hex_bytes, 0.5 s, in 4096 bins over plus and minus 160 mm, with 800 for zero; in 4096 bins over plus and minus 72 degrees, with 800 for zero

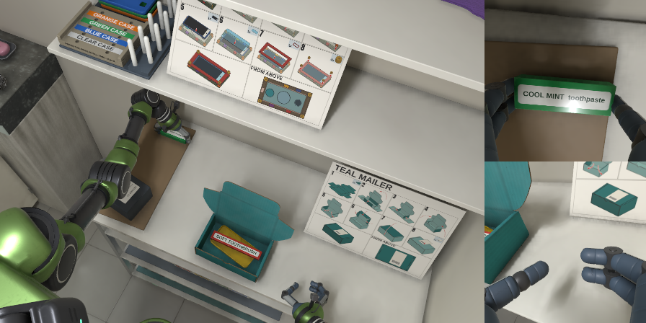R 258 1325 328, 5 47 88, 100 0 -5, 34, tips 0 -26 129, 12 24 130, -12 25 130. L -195 1380 906, 6 99 14, 92 1 -40, 104, tips 0 60 146, 12 -62 147, -12 -62 146. Base. Camera 1407, 4 87 50, 100 -5 0

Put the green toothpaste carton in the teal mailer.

800800800800800800BB38008008008008008008008008005D6A244727BA7897E24B080080080080080C800800800800800800800
